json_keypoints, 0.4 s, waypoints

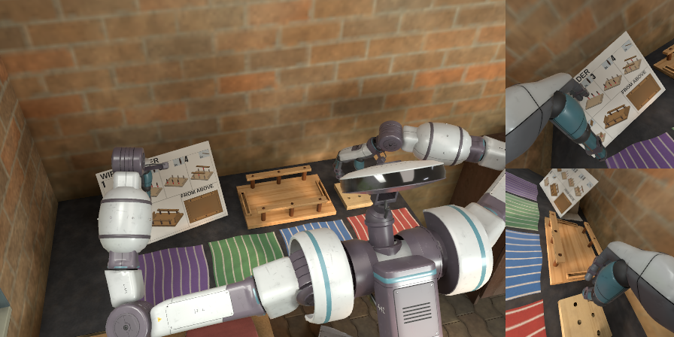R 624 -126 132, 2 2 -100, 63 78 3, 17, tips 22 40 153, 30 77 154, 6 77 155. L 593 613 247, 0 0 -100, -100 0 0, 119, tips 21 14 152, 30 -130 154, 6 -130 154. Base. Camera -582 509 1261, 76 -17 -63, -22 -97 -1
{"right": {"points": [622.1, -129.0, 251.9, 612.7, -140.4, 131.4, 635.6, -111.9, 132.5], "thumb": [21.7, 39.8, 152.7], "index": [29.8, 76.7, 154.3], "middle": [5.7, 76.9, 154.5]}, "left": {"points": [593.1, 613.4, 367.0, 523.7, 613.3, 246.9, 662.7, 613.2, 247.1], "thumb": [21.4, 13.5, 151.9], "index": [29.9, -129.6, 153.6], "middle": [5.8, -130.1, 154.5]}, "base": [0.0, 0.0, 0.000]}

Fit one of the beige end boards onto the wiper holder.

{"right": {"points": [641.6, -240.4, 247.7, 639.5, -253.8, 127.1, 646.0, -217.4, 128.6], "thumb": [21.8, 39.5, 152.7], "index": [30.0, 76.2, 154.5], "middle": [5.7, 77.1, 154.6]}, "left": {"points": [593.4, 613.4, 366.9, 523.9, 613.4, 246.9, 662.9, 613.4, 246.9]}}
